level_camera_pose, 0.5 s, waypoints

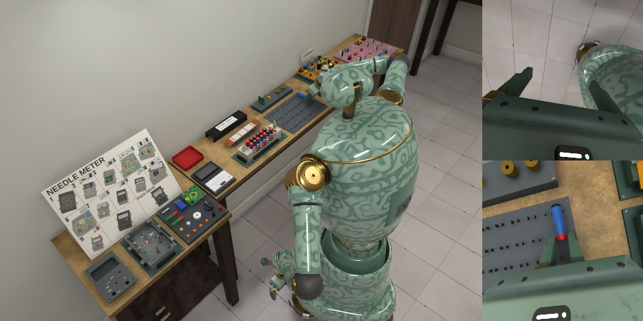R 257 1162 1550, -35 87 35, 71 0 71, 22. L 69 1486 714, 0 100 0, 70 0 71, 110. Base. Camera 1983, -5 71 70, 100 7 0
R564790638465587535571500571022 L517871429500600500570500571110 B500500500

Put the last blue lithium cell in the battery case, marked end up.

R564791638465587535571500571011 L517872429
